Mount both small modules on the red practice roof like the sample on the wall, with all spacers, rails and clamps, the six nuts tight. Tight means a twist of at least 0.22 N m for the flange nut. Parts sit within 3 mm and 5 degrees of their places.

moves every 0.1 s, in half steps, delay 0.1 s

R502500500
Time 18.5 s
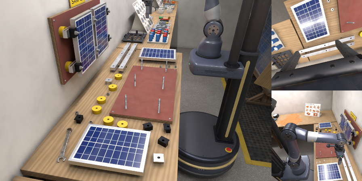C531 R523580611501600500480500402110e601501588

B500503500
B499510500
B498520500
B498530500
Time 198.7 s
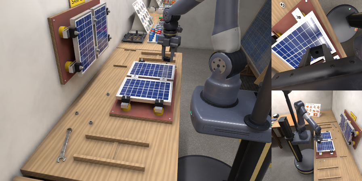C531 R546617527499600499591500459035e580503476

R514492600502470499500
R511496574502478499500
R506498546502486499500
R504498522502492499500
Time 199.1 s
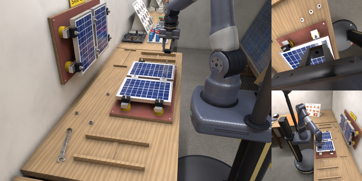C531 R549615546499600499597500478035e579507485

hold
hold
hold
hold
hold
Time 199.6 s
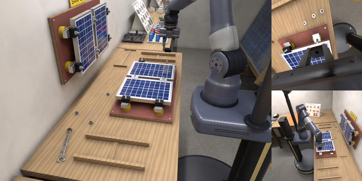C531 R549615548500600500598500480035e579507486

R499500496
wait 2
R500498500
hold
R500504500
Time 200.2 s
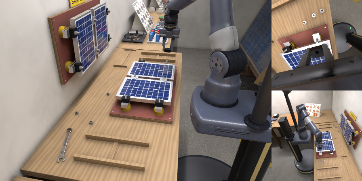C531 R549615548500600500598500480035e579507486

R500514500
R502528499
R501544498
R501552498
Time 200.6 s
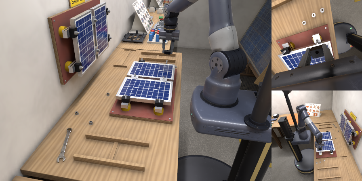C531 R549621547500600500598500480035e577509489

R500542500
R500528500
R500520500
R500522500
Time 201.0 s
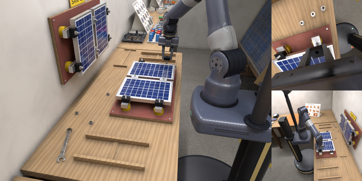C531 R549629547500600500598500480035e575511493

R500532500
R502538499
R500532500
R499522498
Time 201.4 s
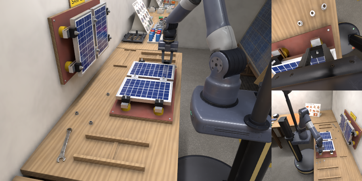C531 R549636548500600500598500480035e573514497

R501510498
hold
hold
hold
R500498500500500500512
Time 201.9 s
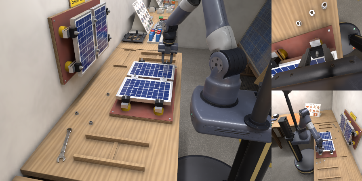C531 R549637547500600500598500480035e573514498

hold
hold
hold
R500494500
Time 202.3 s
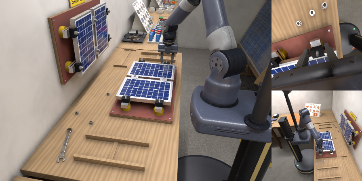C531 R549637548500600500598500480047e573514498

R500482500500502500500
R499472504500506500500
R496466516500514500500
R492476531500524500500
